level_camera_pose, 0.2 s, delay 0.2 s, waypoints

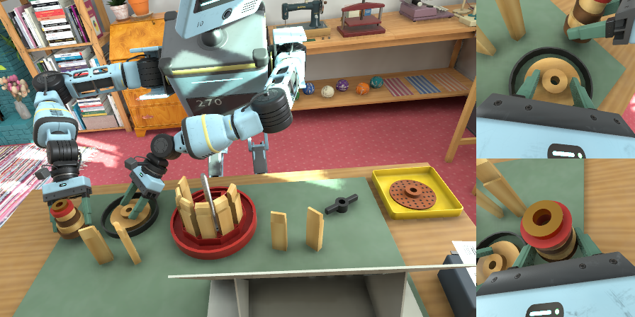R -521 587 547, 18 65 -74, -97 0 -23, 71. L -384 602 603, -62 64 -46, -59 0 80, 60. Base. Camera 644, -7 60 79, 99 12 0
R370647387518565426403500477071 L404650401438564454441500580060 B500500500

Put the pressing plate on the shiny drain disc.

R370646387517565426403500477062 L404650401439565454439500580034
